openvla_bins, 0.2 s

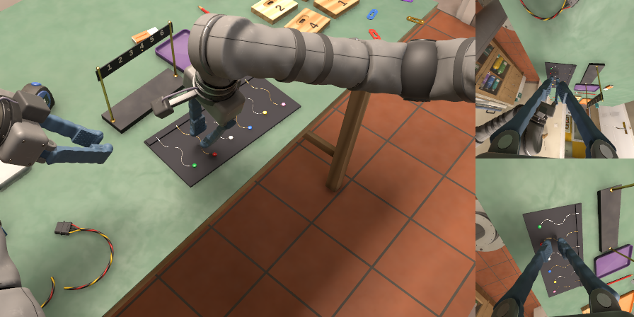R -61 -45 903, -17 43 88, -66 -72 23, 13. L -209 -18 736, 51 15 85, -59 -65 48, 14. Camera 748, 1 -60 -80

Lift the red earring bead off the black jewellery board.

128 130 131 128 128 128 26 128 128 128 128 128 128 29
